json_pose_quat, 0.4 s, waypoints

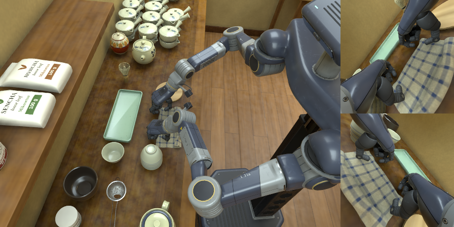R 465 -261 3, 0 5 -100, 94 33 2, 16, tips 17 26 107, 17 68 108, 6 44 74, -10 41 66, -22 39 60. L 484 -123 3, 1 5 -100, -84 55 2, 16, tips 18 -25 106, 17 -69 108, 7 -43 74, -10 -41 66, -21 -39 59. Base. Camera 509 486 952, -7 -61 -79, -100 8 3
{"right": {"position": [0.465, -0.261, 0.003], "rotation": [0.014, -0.580, -0.814, -0.022], "gripper": 0.016, "thumb": [0.017, 0.026, 0.107], "index": [0.017, 0.068, 0.108], "middle": [0.006, 0.044, 0.074], "ring": [-0.010, 0.041, 0.066], "little": [-0.022, 0.039, 0.060]}, "left": {"position": [0.484, -0.123, 0.003], "rotation": [0.014, -0.475, 0.880, 0.020], "gripper": 0.016, "thumb": [0.018, -0.025, 0.106], "index": [0.017, -0.069, 0.108], "middle": [0.007, -0.043, 0.074], "ring": [-0.010, -0.041, 0.066], "little": [-0.021, -0.039, 0.059]}, "base": [0.000, 0.000, 0.000]}

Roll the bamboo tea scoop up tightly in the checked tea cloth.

{"right": {"position": [0.465, -0.260, -0.006], "rotation": [0.013, -0.580, -0.814, -0.022], "thumb": [0.017, 0.025, 0.107], "middle": [0.006, 0.044, 0.075], "little": [-0.021, 0.039, 0.059]}, "left": {"position": [0.483, -0.123, -0.006], "rotation": [0.014, -0.475, 0.880, 0.019], "thumb": [0.017, -0.025, 0.106], "ring": [-0.010, -0.041, 0.065], "little": [-0.021, -0.040, 0.059]}}
